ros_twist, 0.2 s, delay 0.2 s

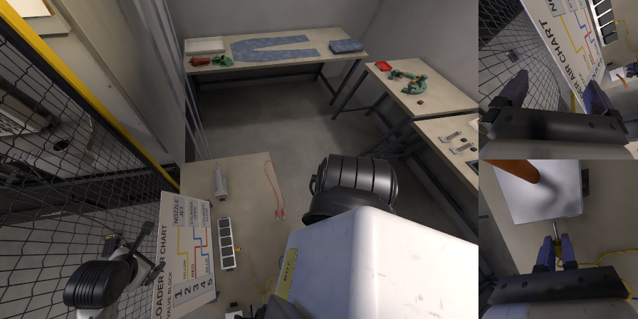R 25 154 56, 17 28 -94, 52 -84 -15, 14. L 434 68 466, 11 -15 -98, -98 14 -13, 94. Base. Camera 186 -61 1024, 19 -46 -87, -92 -39 0

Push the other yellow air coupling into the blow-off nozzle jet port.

right_twist: {linear: {x: 0.020, y: 0.014, z: -0.001}, angular: {x: 0.00, y: 0.00, z: 0.00}}
right_gripper: {position: 0.000}
left_twist: {linear: {x: 0.000, y: 0.000, z: 0.000}, angular: {x: 0.00, y: 0.00, z: 0.00}}
left_gripper: {position: 0.094}
cmd_vel: {linear: {x: 0.000, y: 0.000}, angular: {z: 0.00}}
